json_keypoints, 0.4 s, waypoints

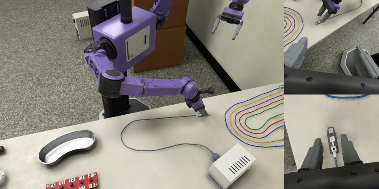R 593 -38 845, 38 40 -83, 72 -70 0, 38. L 494 241 1111, 10 -75 -65, -99 -15 2, 94. Base. Camera 782 -755 1672, -44 53 -73, 77 64 0
{"right": {"points": [546.5, -86.3, 944.4, 571.9, -18.2, 844.7, 613.4, -58.6, 844.5]}, "left": {"points": [481.9, 330.8, 1189.3, 437.5, 232.0, 1112.4, 550.1, 249.3, 1109.5]}, "base": [0.0, 0.0, 0.000]}

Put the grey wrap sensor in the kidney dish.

{"right": {"points": [551.1, -81.0, 917.7, 577.0, -12.8, 818.1, 618.3, -53.3, 818.0]}, "left": {"points": [482.0, 330.4, 1189.4, 437.5, 231.6, 1112.5, 550.1, 248.8, 1109.7]}}
